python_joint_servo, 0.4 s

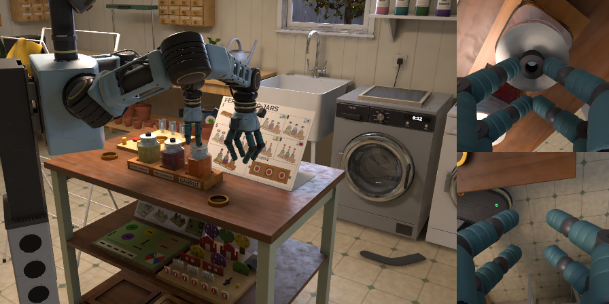R joints -48 133 42 104 -65 70 -72, 475 -253 230, 0 0 -100, 39 -92 0, 22, tips 19 -19 131, 19 19 131, -19 19 131, -19 -19 131. L joints 89 38 -96 100 -93 84 -55, 475 130 159, 1 1 -100, -46 -89 -1, 15, tips 19 15 130, 19 -16 130, -19 -6 127, -19 6 127. Torso joints 755. Base. Camera -111 -1317 678, 42 84 -34, 89 -45 1
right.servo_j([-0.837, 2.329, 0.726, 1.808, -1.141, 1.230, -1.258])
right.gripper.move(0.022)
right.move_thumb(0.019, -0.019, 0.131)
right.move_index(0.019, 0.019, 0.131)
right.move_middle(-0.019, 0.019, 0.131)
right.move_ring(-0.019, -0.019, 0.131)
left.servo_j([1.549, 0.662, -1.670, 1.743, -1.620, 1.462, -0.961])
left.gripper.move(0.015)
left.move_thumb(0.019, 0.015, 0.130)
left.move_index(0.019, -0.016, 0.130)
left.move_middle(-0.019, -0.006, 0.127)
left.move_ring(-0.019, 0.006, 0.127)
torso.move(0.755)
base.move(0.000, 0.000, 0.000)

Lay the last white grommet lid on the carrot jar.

right.move_thumb(0.019, -0.020, 0.131)
left.servo_j([1.533, 0.657, -1.680, 1.737, -1.636, 1.446, -0.960])
left.gripper.move(0.000)
left.move_thumb(0.019, 0.005, 0.126)
left.move_index(0.019, 0.001, 0.123)
left.move_middle(-0.019, 0.000, 0.124)
left.move_ring(-0.019, 0.000, 0.124)
